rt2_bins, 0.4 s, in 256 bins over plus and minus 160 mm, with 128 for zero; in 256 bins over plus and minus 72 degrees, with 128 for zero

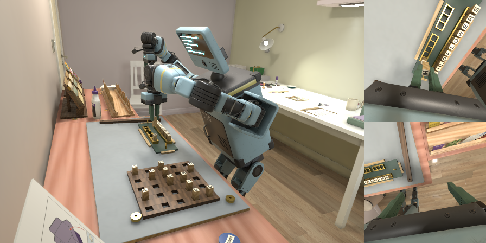R 365 -350 1257, 0 0 -100, 0 -100 0, 110. L 451 55 1129, -1 1 -100, -98 -21 1, 16. Base. Camera 761 1087 1509, -38 -86 -35, -92 39 4

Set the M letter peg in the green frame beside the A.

0 128 128 128 128 128 128 0 128 122 96 128 128 110 254 128 128 128
